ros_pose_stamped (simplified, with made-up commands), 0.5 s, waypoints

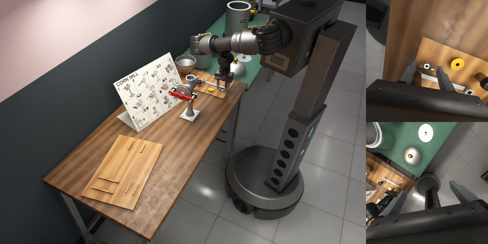R 400 -300 442, 0 0 -100, -42 -91 0, 110. L 399 81 36, 0 0 -100, 91 41 0, 50. Base. Camera -461 1299 1155, 51 -51 -69, -71 -70 -1
right_pose: {position: {x: 0.3995, y: -0.2996, z: 0.4419}, orientation: {x: -0.977, y: 0.215, z: 0.000, w: 0.001}}
right_gripper: {position: 0.1100}
left_pose: {position: {x: 0.3995, y: 0.0808, z: 0.0360}, orientation: {x: -0.544, y: -0.839, z: 0.000, w: 0.001}}
left_gripper: {position: 0.0504}
base: {forward: 0.0000, left: 0.0000, turn_left: 0.000}

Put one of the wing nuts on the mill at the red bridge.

right_pose: {position: {x: 0.3995, y: -0.2995, z: 0.4419}, orientation: {x: -0.977, y: 0.215, z: 0.000, w: 0.001}}
left_pose: {position: {x: 0.3996, y: 0.0808, z: 0.0368}, orientation: {x: -0.544, y: -0.839, z: 0.000, w: 0.000}}
left_gripper: {position: 0.0254}
